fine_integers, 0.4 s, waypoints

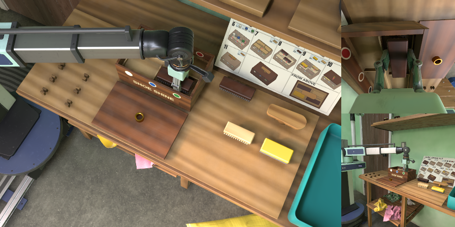R 741 319 103, 1 0 -100, 0 -100 0, 41. Base. Camera 988 -167 1236, -18 31 -93, 89 46 -2
74144,31928,10304,-31406,-51,-95,4086,0,0,0

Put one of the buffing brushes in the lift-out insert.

74145,31928,10204,-31484,-51,-159,5586,0,0,0
